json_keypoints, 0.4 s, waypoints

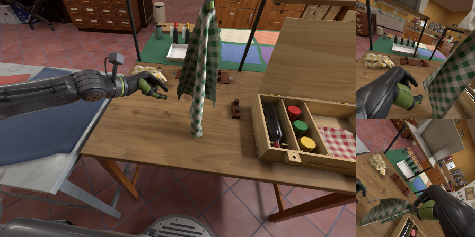R 510 -1 434, 3 -26 -97, 99 12 -1, 0, tips 19 41 125, 19 51 126, 7 45 63, -10 43 56, -22 42 51. L 497 118 178, 6 -81 -58, -100 -8 1, 12, tips 15 -28 125, 15 -66 125, 6 -43 74, -10 -40 66, -21 -39 59. Base. Head 8 50. Camera 99 13 530, 63 9 -77, 14 -99 0
{"right": {"points": [506.7, 30.3, 549.6, 500.0, -2.1, 433.8, 519.9, 0.3, 433.7], "thumb": [19.1, 41.3, 125.3], "index": [18.6, 51.2, 125.7], "middle": [6.6, 45.1, 62.5], "ring": [-10.1, 43.4, 55.8], "little": [-21.8, 41.6, 51.0]}, "left": {"points": [490.3, 215.8, 247.8, 481.7, 117.1, 178.2, 513.2, 119.7, 177.8], "thumb": [15.3, -27.9, 124.5], "index": [15.5, -65.6, 125.3], "middle": [6.5, -43.4, 73.9], "ring": [-9.6, -39.9, 66.0], "little": [-21.4, -39.3, 59.2]}, "base": [0.0, 0.0, 0.000], "head": [0.141, 0.873]}

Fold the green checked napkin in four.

{"right": {"points": [506.7, 30.0, 549.8, 500.1, -2.3, 434.0, 519.9, 0.2, 433.9], "thumb": [16.7, 60.1, 118.1], "index": [19.9, 32.7, 117.5], "middle": [6.6, 44.8, 63.1], "ring": [-10.2, 43.7, 55.5], "little": [-21.4, 41.6, 51.0]}, "left": {"points": [462.6, 199.3, 248.1, 473.4, 105.4, 172.4, 503.7, 114.5, 172.1], "thumb": [14.8, -27.5, 124.0], "index": [15.2, -66.5, 125.3], "middle": [6.4, -44.0, 73.4], "ring": [-9.6, -39.9, 65.9], "little": [-20.9, -39.7, 58.4]}, "head": [0.142, 0.873]}
